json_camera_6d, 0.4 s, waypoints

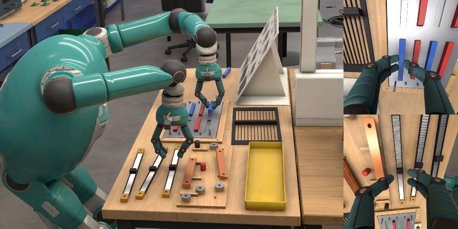R 0 105 1610, -1 91 40, -99 -7 12, 28, tips 0 -24 145, 12 22 147, -12 22 147. L 137 -38 1991, 10 94 32, -98 4 19, 6, tips 0 13 145, 12 -10 147, -12 -10 147. Base. Camera 779, -6 -92 -39
{"right": {"position": [0.000, 0.105, 1.610], "rotation": [-0.138, 0.398, -0.907, -0.990, -0.066, 0.121], "gripper": 0.028, "thumb": [0.000, -0.024, 0.145], "index": [0.012, 0.022, 0.147], "middle": [-0.012, 0.022, 0.147]}, "left": {"position": [0.137, -0.038, 1.991], "rotation": [-0.164, 0.335, -0.928, -0.981, 0.040, 0.188], "gripper": 0.006, "thumb": [0.000, 0.013, 0.145], "index": [0.012, -0.010, 0.147], "middle": [-0.012, -0.010, 0.147]}, "base": [0.000, 0.000, 0.000]}

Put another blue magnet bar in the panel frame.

{"right": {"position": [0.000, 0.105, 1.610], "rotation": [-0.129, 0.398, -0.908, -0.992, -0.062, 0.114], "gripper": 0.029, "thumb": [0.000, -0.024, 0.145], "index": [0.012, 0.022, 0.147], "middle": [-0.012, 0.022, 0.147]}, "left": {"position": [0.139, -0.030, 1.996], "rotation": [-0.165, 0.338, -0.927, -0.981, 0.041, 0.190], "gripper": 0.000, "thumb": [0.000, -0.004, 0.137], "index": [0.012, 0.003, 0.141], "middle": [-0.012, 0.004, 0.141]}, "base": [0.000, 0.000, 0.000]}
